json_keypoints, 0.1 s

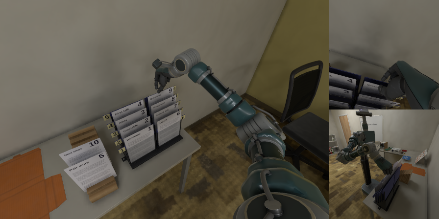R 639 -322 353, 11 25 -96, 99 -13 9, 4, tips 15 33 124, 16 60 126, 7 43 73, -10 41 65, -22 39 58. Base. Camera 125 -49 771, 62 -37 -69, -52 -86 0
{"arm": {"points": [625.4, -351.9, 468.5, 627.3, -320.4, 352.1, 651.0, -323.4, 354.1], "thumb": [15.4, 32.9, 124.0], "index": [15.8, 60.3, 125.6], "middle": [6.5, 43.5, 73.0], "ring": [-10.2, 40.6, 65.5], "little": [-21.8, 39.4, 58.1]}, "base": [0.0, 0.0, 0.000]}

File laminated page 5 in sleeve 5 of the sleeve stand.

{"arm": {"points": [612.8, -307.9, 483.2, 613.7, -275.3, 367.1, 637.8, -278.5, 369.0], "thumb": [15.5, 32.8, 124.0], "index": [15.8, 60.4, 125.6], "middle": [6.5, 43.5, 73.8], "ring": [-10.2, 40.7, 66.0], "little": [-21.7, 39.4, 59.6]}, "base": [0.0, 0.2, 0.000]}
